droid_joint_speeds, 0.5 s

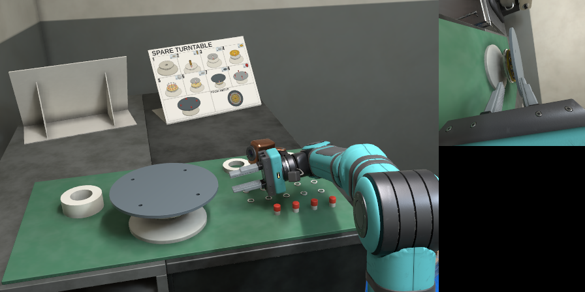R joints 20 8 104 79 94 -24, 720 -2 103, 20 97 -15, 2 14 99, 33. Camera -316 416 701, 86 -31 -41, -37 -93 -5

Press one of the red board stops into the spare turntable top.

[-0.02, -0.07, -0.15, -0.67, -0.16, 0.17, 0.70]
